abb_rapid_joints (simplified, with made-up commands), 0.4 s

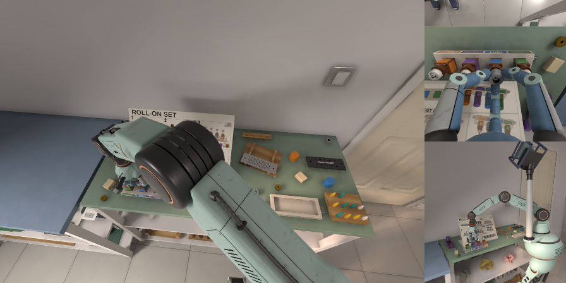R joints -57 57 67 -5 54 0, 342 536 895, 0 -1 -100, 50 87 -1, 22, tips 0 -18 146, 17 11 146, -16 9 146. Torso joints 316. Base. Camera 44 218 1562, 62 7 -78, 11 -99 0
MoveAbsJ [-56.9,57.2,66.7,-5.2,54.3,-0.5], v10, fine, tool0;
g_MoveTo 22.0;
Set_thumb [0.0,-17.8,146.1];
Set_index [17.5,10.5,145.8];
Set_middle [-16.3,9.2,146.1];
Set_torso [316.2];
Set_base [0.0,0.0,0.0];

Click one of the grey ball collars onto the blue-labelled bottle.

MoveAbsJ [-56.9,57.8,66.7,-5.2,53.7,-0.4], v20, fine, tool0;
g_MoveTo 7.4;
Set_thumb [0.0,-12.5,143.8];
Set_index [9.9,7.3,142.8];
Set_middle [-8.9,4.2,142.6];
Set_base [0.0,0.1,0.0];
